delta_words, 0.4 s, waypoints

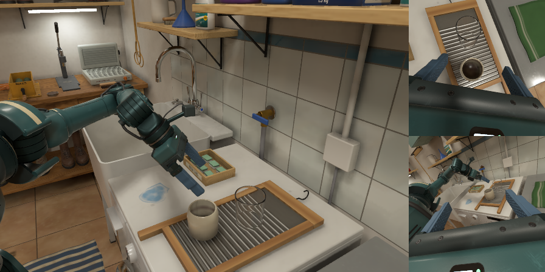R -233 256 184, 44 7 90, 88 15 -45, 110. L -18 375 581, 63 78 -1, -2 0 -100, 110. Camera 1419, -1 43 90, 100 1 0

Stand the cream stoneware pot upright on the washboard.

R right 0 L up 10 tipaway 0
